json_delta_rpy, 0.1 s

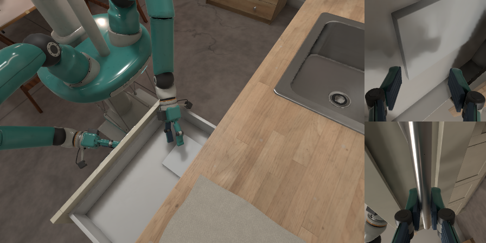R 385 -276 794, 81 50 -30, -34 0 -94, 11. L 562 -141 816, 53 -54 -65, 78 0 63, 58. Camera 782 -311 1481, -33 34 -88, 81 59 -7

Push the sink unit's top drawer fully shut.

{"right": {"grip": 0.00}, "left": {"position": {"x": -0.3, "y": 2.1, "z": 3.8}}}
